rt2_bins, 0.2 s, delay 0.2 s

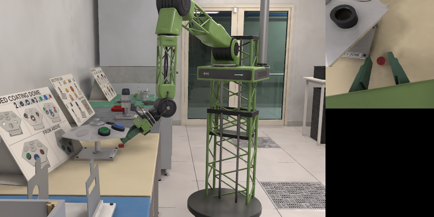R 947 -101 30, 62 -54 -57, -65 -76 0, 42. Base. Camera 2094 844 417, -83 -53 -16, -54 84 0

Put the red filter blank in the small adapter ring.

0 130 127 126 128 128 128 152 128 128 128
